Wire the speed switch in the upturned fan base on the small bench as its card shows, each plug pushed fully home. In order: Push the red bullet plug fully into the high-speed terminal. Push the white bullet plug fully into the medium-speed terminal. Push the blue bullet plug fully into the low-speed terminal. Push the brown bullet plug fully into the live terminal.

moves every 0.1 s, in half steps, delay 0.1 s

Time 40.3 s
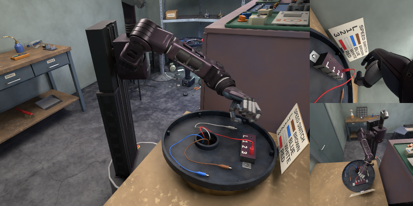C531 R560600380491579439569461439010t514523590i514556591m506536563r492534556l482533550e488542433

R492504539528542454500
R492506537528542454500
R492508539528542454500
R492510539528542454500e496504498
R492514539528542454500e500498502
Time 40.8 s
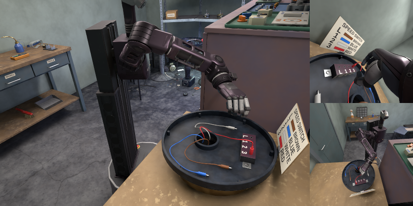C531 R559601389506591460529460413010t514523590i514556591m506536563r492534556l482533550e487544432

R492520539529544452500e504494504
R490534539528544454500e504498502
R488546537528542456500e506502501
R491556533526538460500e508508499
R491560529521532464500e507518491
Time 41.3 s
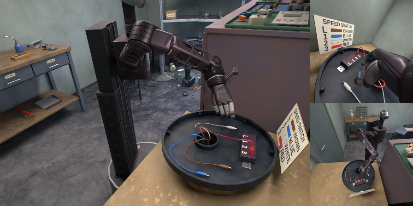C531 R557610400534591477478484404010t514523590i514556591m506536563r492534556l482533550e488543432

R492550523517524473500e503522488
R495532516512516483500
R497516510507508491500
hold
hold
